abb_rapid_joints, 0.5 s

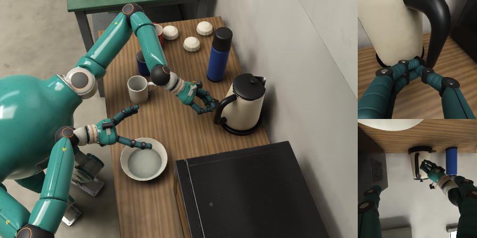R joints 140 39 -71 131 35 -70 -3, 420 194 196, 57 77 -28, -81 59 -1, 126, tips 0 -75 146, 12 74 147, -12 74 146. L joints 108 121 -63 132 -122 63 -15, 554 441 117, 76 29 -59, 35 -94 0, 0, tips 0 4 144, 12 -5 146, -12 -4 146. Torso joints 225. Camera 797 -200 1145, -26 44 -86, 83 55 3
T_ROB_R: MoveAbsJ [140.0,39.2,-71.2,131.2,34.7,-69.6,-3.3], vmax, fine, tool0;
T_ROB_R: g_MoveTo 126.1;
T_ROB_R: Set_thumb [0.0,-75.5,145.7];
T_ROB_R: Set_index [11.5,74.1,146.6];
T_ROB_R: Set_middle [-11.5,74.1,146.4];
T_ROB_L: MoveAbsJ [107.7,121.1,-63.0,131.7,-121.5,63.2,-14.8], vmax, fine, tool0;
T_ROB_L: g_MoveTo 0.0;
T_ROB_L: Set_thumb [0.0,4.3,144.4];
T_ROB_L: Set_index [11.5,-5.0,146.0];
T_ROB_L: Set_middle [-11.5,-3.6,146.3];
Set_torso [225.1];

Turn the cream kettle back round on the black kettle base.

T_ROB_R: MoveAbsJ [140.0,39.2,-71.2,131.1,34.7,-69.5,-3.4], vmax, fine, tool0;
T_ROB_R: Set_thumb [0.0,-75.4,145.8];
T_ROB_R: Set_index [11.5,74.0,146.7];
T_ROB_R: Set_middle [-11.5,74.0,146.5];
T_ROB_L: MoveAbsJ [107.6,113.5,-60.6,128.3,-123.5,70.2,-12.6], vmax, fine, tool0;
T_ROB_L: Set_thumb [0.0,2.3,143.5];
T_ROB_L: Set_index [11.5,-4.6,145.1];
T_ROB_L: Set_middle [-11.5,-2.0,145.7];
